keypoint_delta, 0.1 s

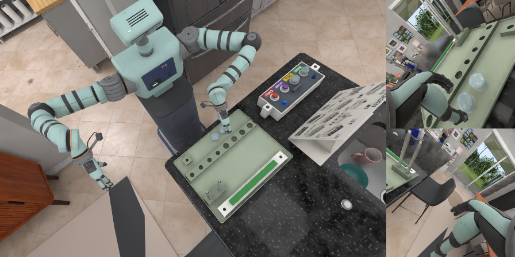R -436 715 150, 0 100 0, 44 0 -90, 81, tips 13 -10 103, 18 89 104, 3 90 105. L 38 922 432, 1 100 0, -41 0 91, 58, tips 13 -4 105, 20 -74 105, 6 -75 105. Base. Camera 1904, -12 90 42, 99 13 0

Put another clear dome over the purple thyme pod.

L500522500502501491494501508t500496500i500505500m500505500 B500500500
